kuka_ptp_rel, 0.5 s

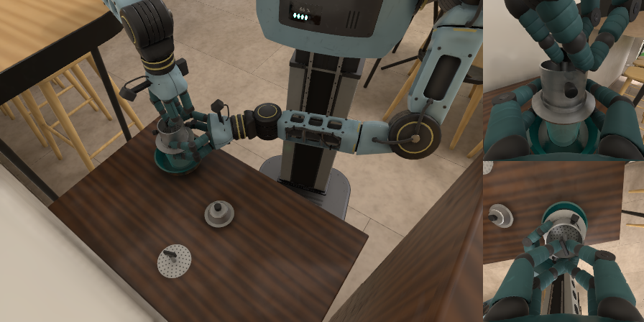R joints 113 78 -115 136 -88 85 -6, 342 -263 157, 0 0 -100, -46 -89 0, 2, tips 19 -8 130, 19 10 130, -19 7 130, -19 -4 129. L joints 36 4 -93 90 125 29 3, 355 -269 94, 48 -87 -7, -88 -48 0, 52, tips 19 34 131, 19 -34 131, -19 -38 131, -19 38 131. Torso joints 743. Base. Camera 748 77 654, -54 -25 -80, -36 93 -5

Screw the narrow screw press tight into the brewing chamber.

R: PTP_REL {A1 -0.81, A2 -3.89, A3 0.44, A4 -4.20, A5 0.84, A6 -1.29, A7 63.76}
R: GRIP(0.0)
L: GRIP(37.6)
